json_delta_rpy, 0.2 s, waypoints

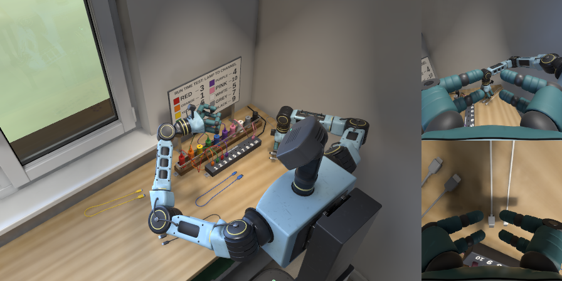R 439 -386 40, 0 0 -100, -59 81 0, 21, tips 18 -19 109, 19 18 109, -19 18 109, -19 -18 109. L 478 -37 437, -23 -97 3, -97 23 0, 23, tips 19 19 109, 19 -20 109, -19 -19 109, -19 20 109. Base. Camera -286 624 1294, 56 -44 -70, -64 -77 -2

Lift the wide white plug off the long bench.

{"right": {"position": {"x": 0.6, "y": 0.1, "z": -9.9}, "rotation": {"roll": 0.0, "pitch": -0.1, "yaw": 0.0}, "thumb": {"thumb_x": 0.0, "thumb_y": -0.3, "thumb_z": -0.1}, "index": {"index_x": 0.0, "index_y": 0.3, "index_z": -0.7}, "middle": {"middle_x": 0.0, "middle_y": 0.2, "middle_z": -0.3}, "ring": {"ring_x": 0.0, "ring_y": 0.1, "ring_z": -0.4}}, "left": {"position": {"x": 0.1, "y": 0.2, "z": 0.0}, "rotation": {"roll": -0.1, "pitch": 0.0, "yaw": 0.0}, "thumb": {"thumb_x": 0.0, "thumb_y": 0.0, "thumb_z": -0.1}, "index": {"index_x": 0.0, "index_y": 0.5, "index_z": -0.1}, "middle": {"middle_x": 0.0, "middle_y": 0.3, "middle_z": 0.1}, "ring": {"ring_x": 0.0, "ring_y": -0.4, "ring_z": -0.1}}, "base": {"forward": 0.1, "left": 0.1, "turn_left": 0.0}}
